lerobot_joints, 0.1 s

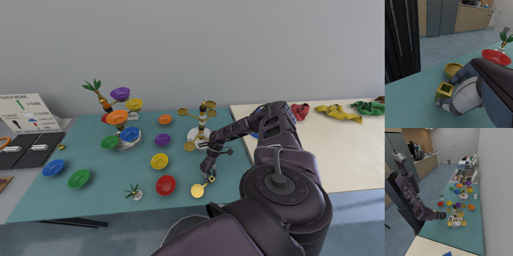R joints 62 66 -116 92 136 -57 -88, 237 -249 29, -53 7 -85, 1 100 7, 9, tips 14 24 104, 13 54 105, 5 37 53, -8 34 48, -18 34 44. Torso joints 684. Base. Head -36 49. Camera 114 -48 661, 53 -38 -76, -58 -81 0
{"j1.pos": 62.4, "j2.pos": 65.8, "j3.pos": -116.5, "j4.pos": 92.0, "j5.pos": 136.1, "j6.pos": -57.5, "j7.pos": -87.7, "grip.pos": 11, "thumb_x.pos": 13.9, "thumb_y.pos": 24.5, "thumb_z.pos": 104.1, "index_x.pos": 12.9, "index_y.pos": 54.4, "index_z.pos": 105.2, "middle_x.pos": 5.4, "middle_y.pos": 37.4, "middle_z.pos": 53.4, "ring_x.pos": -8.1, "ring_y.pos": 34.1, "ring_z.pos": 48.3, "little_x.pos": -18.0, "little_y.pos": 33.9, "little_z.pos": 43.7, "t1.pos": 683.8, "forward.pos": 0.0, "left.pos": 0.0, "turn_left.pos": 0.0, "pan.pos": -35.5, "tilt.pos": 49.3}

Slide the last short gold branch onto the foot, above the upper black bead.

{"j1.pos": 67.7, "j2.pos": 72.0, "j3.pos": -115.3, "j4.pos": 99.7, "j5.pos": 133.7, "j6.pos": -59.8, "j7.pos": -80.8, "grip.pos": 0, "thumb_x.pos": 17.1, "thumb_y.pos": 56.8, "thumb_z.pos": 88.4, "index_x.pos": 19.6, "index_y.pos": 20.3, "index_z.pos": 86.4, "middle_x.pos": 5.4, "middle_y.pos": 37.5, "middle_z.pos": 53.0, "ring_x.pos": -8.2, "ring_y.pos": 34.3, "ring_z.pos": 48.0, "little_x.pos": -17.7, "little_y.pos": 34.1, "little_z.pos": 43.4, "t1.pos": 683.9, "forward.pos": 0.0, "left.pos": 0.0, "turn_left.pos": 0.0, "pan.pos": -35.4, "tilt.pos": 49.3}
